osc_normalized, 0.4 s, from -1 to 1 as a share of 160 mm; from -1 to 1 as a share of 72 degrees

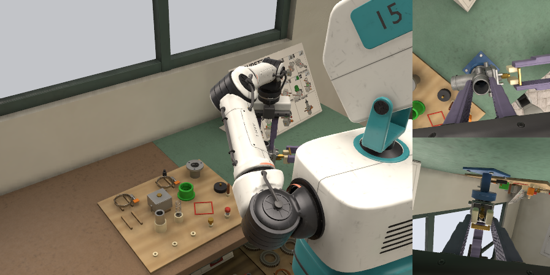R 509 -104 108, 40 92 1, -92 40 0, 41. L 544 -24 143, 0 0 -100, -39 -92 0, 34. Base. Camera -437 557 914, 78 -30 -55, -36 -93 1

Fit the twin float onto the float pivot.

[0.024, 0.053, 0.001, 0.000, 0.000, 0.000, 0.45, 0.000, 0.000, 0.000, 0.000, 0.000, 0.000, 0.62, 0.000, 0.000, 0.000]
